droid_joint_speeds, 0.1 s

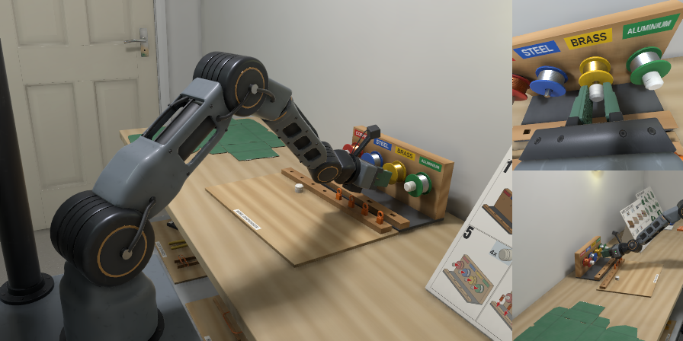R joints -20 46 88 -144 28 -27, 724 183 888, 94 4 -34, 5 -100 0, 21. Torso joints 402. Base. Camera -4 -639 1314, 40 84 -37, 90 -43 2

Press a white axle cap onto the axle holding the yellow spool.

[0.00, 0.00, 0.00, 0.00, 0.00, 0.00, 1.00, 0.000, 0.000, 0.000, 0.00]
